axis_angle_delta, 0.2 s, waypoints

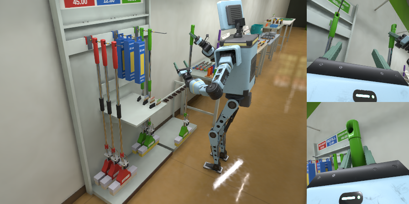R 445 -20 572, 76 23 61, 29 -96 0, 34. L 392 297 376, 70 -39 60, -50 -87 1, 92. Base. Camera -402 1989 961, 47 -75 -46, -85 -53 0

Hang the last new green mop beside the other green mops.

right position: 0.0 0.1 0.1; rotation: -0.45 0.89 -0.11 0.2; gripper: 0.0
left position: 0.0 0.0 0.0
base: 0.0 0.5 0.0
